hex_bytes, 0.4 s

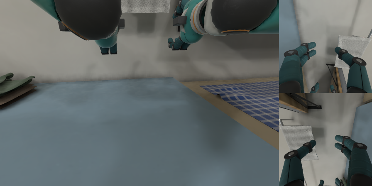R 109 -28 440, -12 6 99, 1 100 -6, 50, tips 0 -34 145, 12 33 147, -12 33 146. L -88 -19 410, -13 6 99, -2 -100 6, 50, tips 0 34 146, 12 -33 147, -12 -33 147. Base. Head -8 23. Camera 981, 0 39 92, 100 0 0

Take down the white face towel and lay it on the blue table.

818780A38B217F98129AA8008008008008008008008008007CE837A1A4F68167F69A5800800800800800800800800800800800800800800
